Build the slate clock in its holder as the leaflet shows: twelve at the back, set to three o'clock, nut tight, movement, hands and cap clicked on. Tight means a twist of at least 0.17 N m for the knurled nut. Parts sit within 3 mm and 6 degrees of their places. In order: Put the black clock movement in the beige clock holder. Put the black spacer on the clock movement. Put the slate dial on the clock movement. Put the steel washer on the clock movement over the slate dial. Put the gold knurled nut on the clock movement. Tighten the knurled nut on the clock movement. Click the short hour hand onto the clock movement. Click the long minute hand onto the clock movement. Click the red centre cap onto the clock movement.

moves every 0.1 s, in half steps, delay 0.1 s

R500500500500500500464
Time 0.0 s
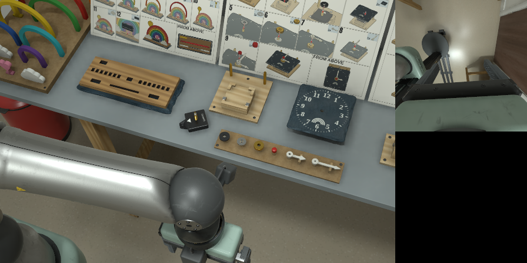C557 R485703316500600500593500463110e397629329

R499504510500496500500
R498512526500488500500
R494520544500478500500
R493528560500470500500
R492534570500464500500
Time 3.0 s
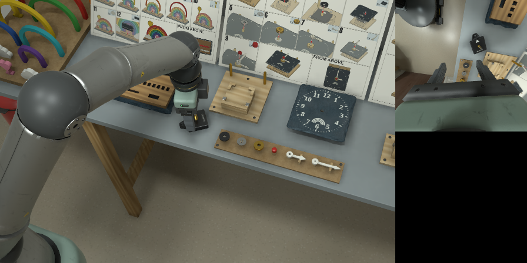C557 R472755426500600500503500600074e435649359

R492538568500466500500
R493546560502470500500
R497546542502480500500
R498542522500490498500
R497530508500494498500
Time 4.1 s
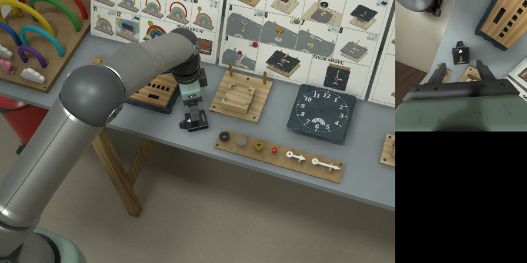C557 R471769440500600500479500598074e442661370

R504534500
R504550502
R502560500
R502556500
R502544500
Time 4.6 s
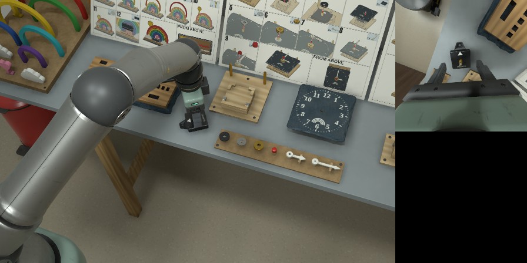C557 R472781440500600500479500598074e446667374

R500532500
R500520500
R500510500
hold
hold
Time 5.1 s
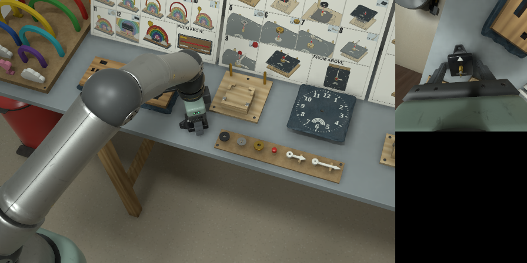C557 R472787440500600500479500598074e447670376

hold
R500500500500500500460
R500500500500500500460
R500500500500500500460
R500500500500500500490
R500500500500500500490
R500500500500500500490
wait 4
R500482500
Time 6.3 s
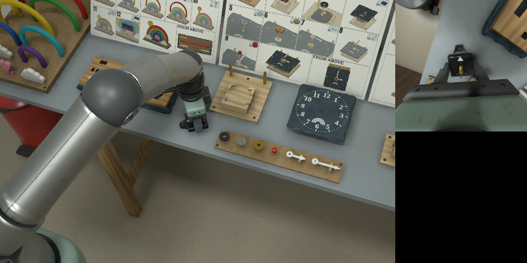C557 R472787440500600500479500598055e447670376

R500462500500502500500
R506452502500514500500
R513452507500526500500
R515464507500534500500
R515476507500536500500
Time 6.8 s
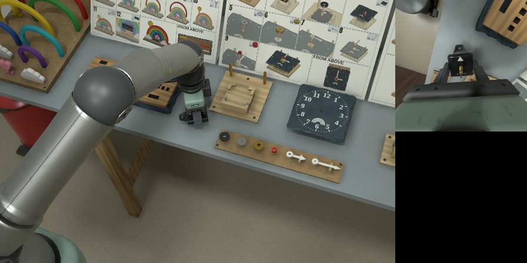C557 R474777441500600500493500600055e444665374

R517486509500536500500
R519490510500536500500
R517494507500536500500
R515496507500536500500
R517496509500536500500
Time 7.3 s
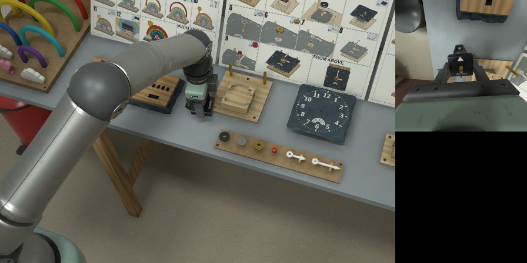C557 R478774443500600500527500596055e443666377

R519498510500536500500
R517500507500536500500
R517498507500536500500
R517498507500536500500
R517500509500536500500
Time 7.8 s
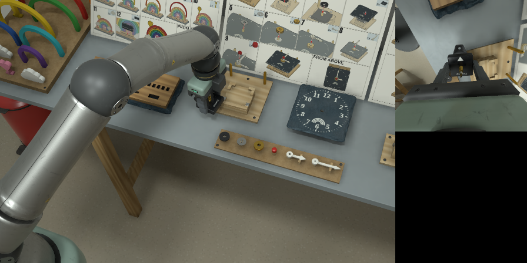C557 R483773445500600500558500581055e443668380

R515500509500536500500
R517498507500536498500
R517498507500536498500
R517500507500536500500
R517500509500536500500
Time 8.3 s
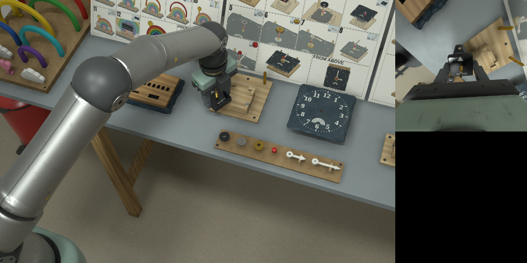C557 R488773448500600500583500556055e442671384

R517500507500536500500
R515498509500536500500
R517498507500536500500
R517500507500536500500
R517500507500536500500
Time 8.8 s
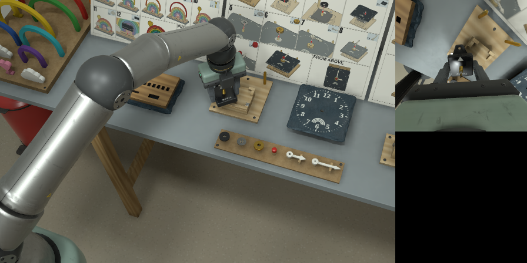C557 R493773450500600500597500525055e442675387

R517498509502536500500
R517500509500538500500
R517500507500538500500
R517500509500536498500
R515500507500536500500
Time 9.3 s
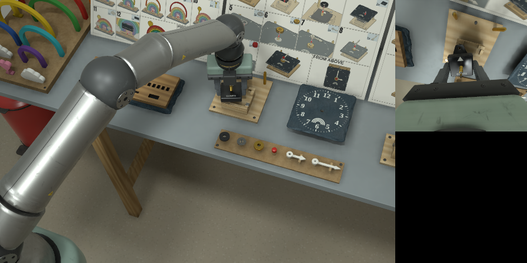C557 R498773452500600500599500489055e442679390

R515504507500534500500
R516508505500528500500
R510512505500520500500
R506512502500510500500
R502508502500504500500
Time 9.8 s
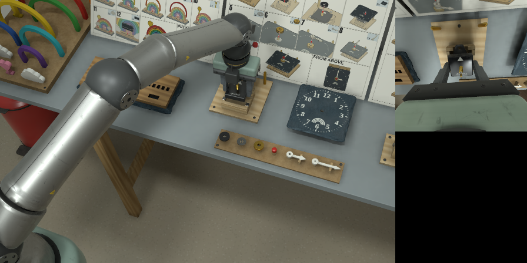C557 R501775454500600500593500464055e443684393

hold
hold
hold
R498508500
R498518500500502500500
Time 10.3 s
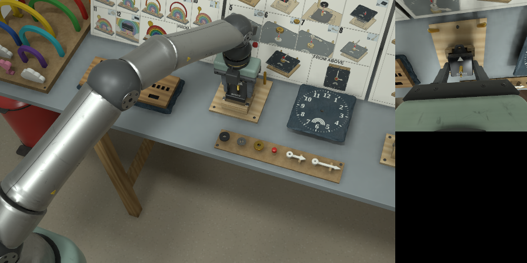C557 R501776454500600500593500463055e443684393

R500520500
R500514500
R500514500
R500516500
R500520500
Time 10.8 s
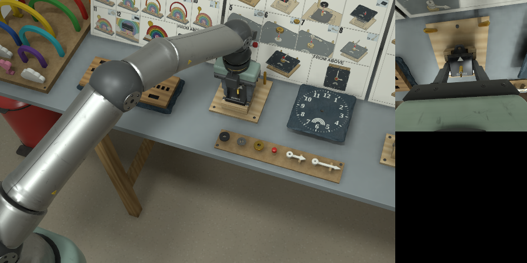C557 R501780454500600500593500462055e444686394

R500526500
R500528500
R500524500
R500516500
R500508500
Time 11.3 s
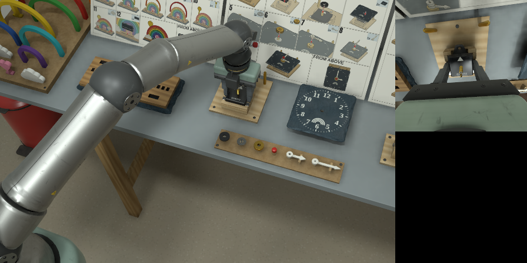C557 R501780454500600500593500462055e444686394

R500506500
hold
hold
R500500500
R500494500
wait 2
R500496500
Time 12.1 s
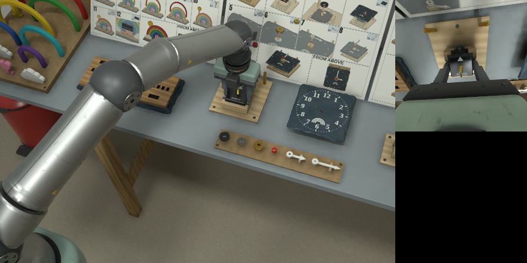C557 R501780454500600500593500462055e444686393

R500498500500500500517
R500500500
R500500500
hold
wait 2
R500484500
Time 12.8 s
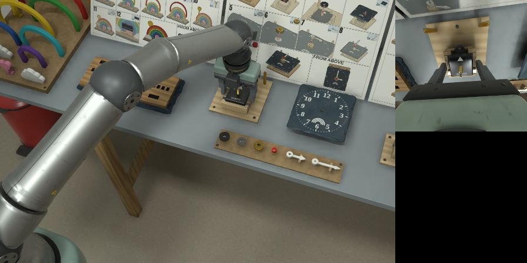C557 R501780454500600500593500462072e444686394

R500462500500500500468
R498434498500502500500
R497424492500506500500
R490446473500518500500
R484482452500530500500
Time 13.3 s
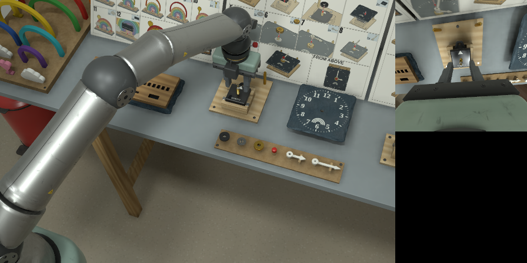C557 R500766453500600500591500459040e441676390

R483500444500536500500
R483502444500536500500
R480504446500536500500
R481506444500536500500e486464473
R481508444498536502500
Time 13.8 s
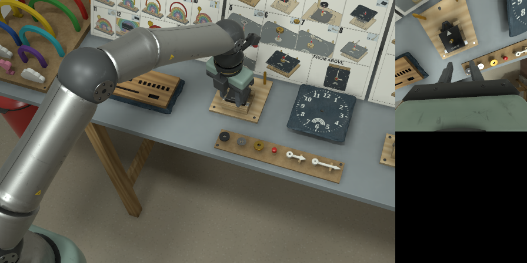C557 R495766438501600501572500431040e436663383

R482514446498534502500
R484528452500532500500
R485542459500526500500
R492542473500516500500
R495538488500508500500
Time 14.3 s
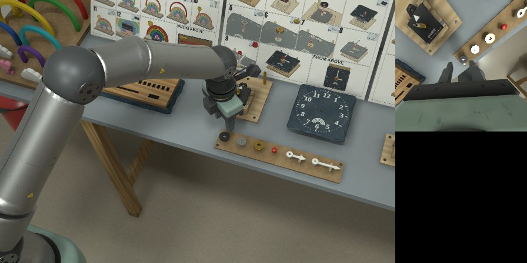C557 R491773425500600500550500413040e434660380

R498526496
R500512500
R500504500
hold
hold
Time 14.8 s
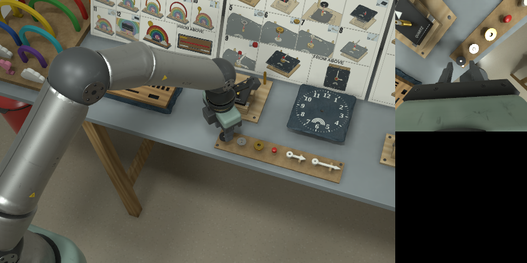C557 R491778424500600500548500412040e435662381

hold
R500510502
R500520502
R500524502
R500522500
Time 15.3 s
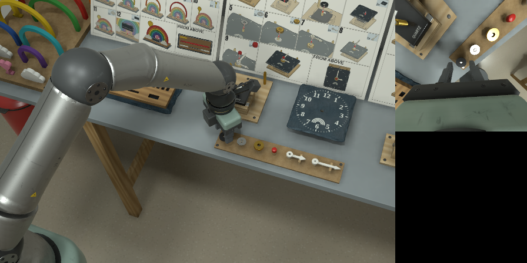C557 R491781424500600500548500412040e436663382

R500516500
R500510500
hold
hold
R500500500500500500493
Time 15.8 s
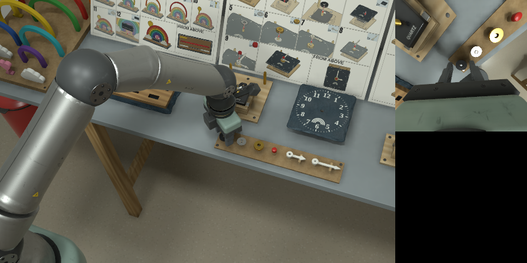C557 R491784424500600500548500412040e437665383

hold
hold
R500500500500500500493
hold
R500500500500500500493
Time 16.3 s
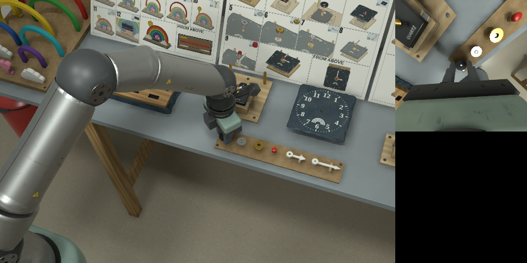C557 R491784424500600500548500412028e437665383

hold
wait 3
R500480500
R502458502500502500500
R503438512500512500500
R508430525500520500500
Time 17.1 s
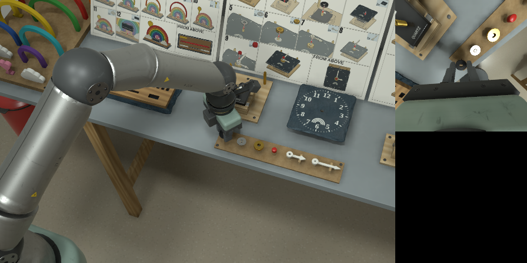C557 R491778425500600500546500411027e434661382

R513442535500528500500
R515464541500534500500
R516480544500538500500
R514488545500538500500
R516494544500538500500
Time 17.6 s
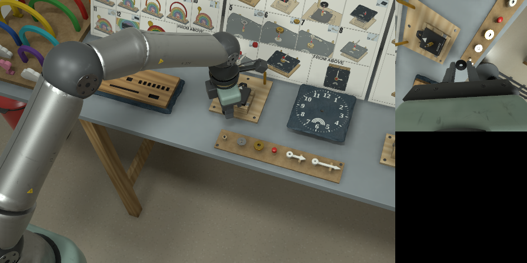C557 R494766435500600500518500402027e432664387

R514496545500536500500
R516494546500536500500
R516494546500538500500
R516496544500538500500
R514498543500534500500
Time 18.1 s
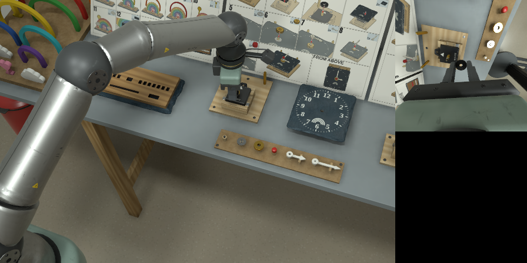C557 R499764447500600500482500402027e433674395

R511504533500526498500
R508512523502520500500
R505512512502510500500
R504510504500504500500
R500504500
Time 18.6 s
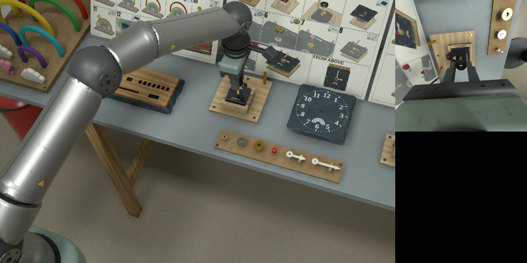C557 R501766454500600500463500407027e435681399

hold
hold
hold
R500508500
R500518500
R500524500
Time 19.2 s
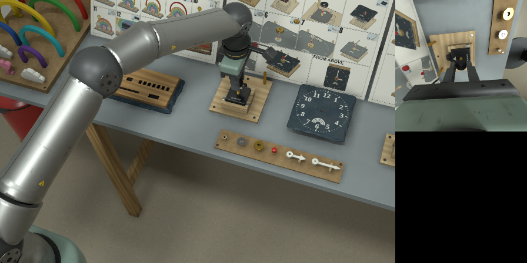C557 R501768454500600500463500407027e435682399

R500522500
R500516502
R500510502
hold
R500502500
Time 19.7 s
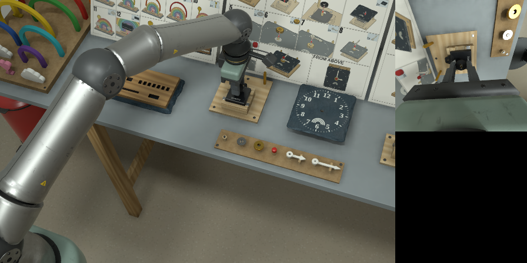C557 R501772454500600500463500407027e436683400

hold
hold
R500512500
R500522500
R500522500
R500516500
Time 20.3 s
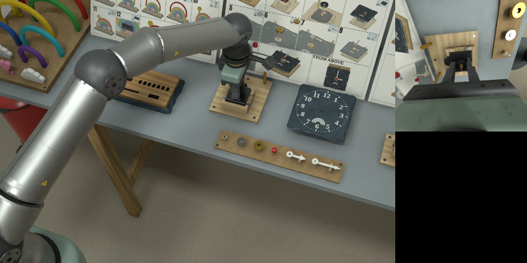C557 R501776454500600500463500407027e436685400

R500508500
hold
hold
R500500500500500500511
hold
hold
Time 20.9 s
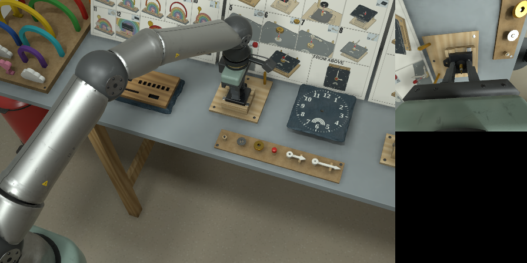C557 R501777454500600500463500407038e436685400

hold
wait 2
R500482500
R500462498502500498540
R506444495506500497500
R515442489512500495500
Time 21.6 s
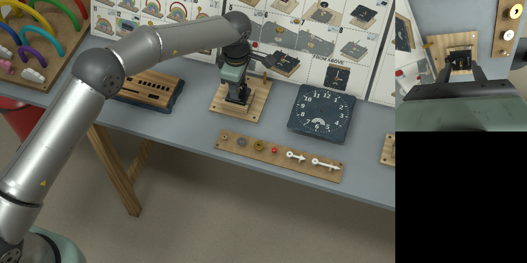C557 R501770454501600502463502407078e435680398

R526462480523500492500
R533488471529500488500
R537500469533500487500
R537500469535500487500
R537500467535500487500
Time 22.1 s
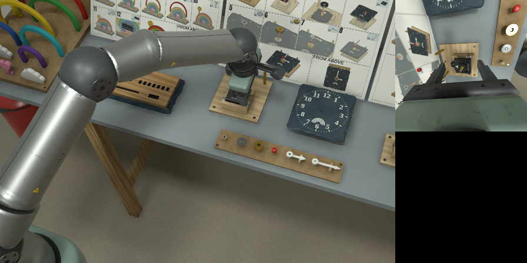C557 R510765447512595529465531412078e438667384

R537500469535500487500
R537500469533500487500
R537498467533500487500
R537498467535500487500
R537498467535498487500
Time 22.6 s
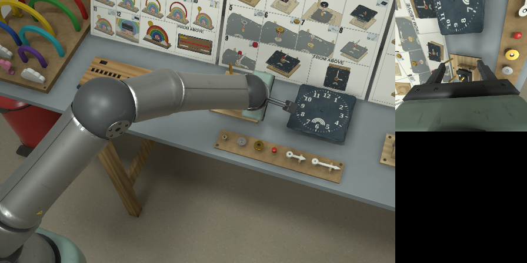C557 R520765438523579557471562427078e450664359

R537500467535498487500
R537500467535500487500
R539500467535500487500
R541504467537500487500
R545510466537500487500
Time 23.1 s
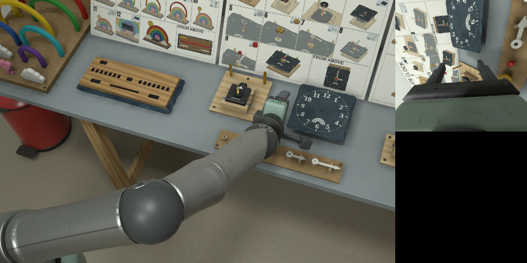C557 R530765429531553579480585450078e468687319

R545514466535500487500
R538516473529498488500
R532518479523498492500
R519516488514500495500
R509510493508500497500
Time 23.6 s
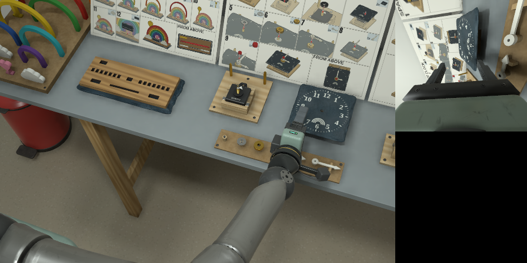C557 R540769422535531589489595471078e470718301

hold
hold
hold
hold
R503508514
R508516527
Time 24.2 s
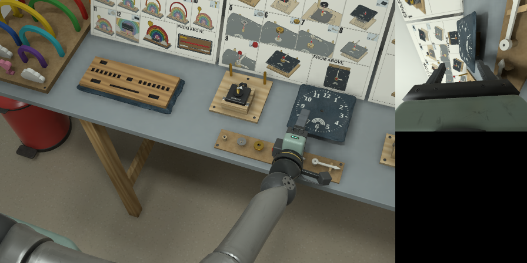C557 R541770422535529589490596473078e470721302

R511518533
R511514531
R510510525
R508506519
R505502510
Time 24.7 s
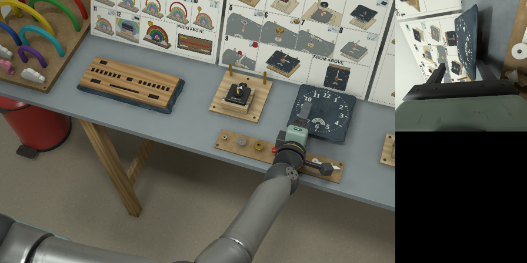C557 R543773430535529589490596473078e473724310

hold
hold
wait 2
R500500500500500500460
R500500500500500500460
R500500500500500500460
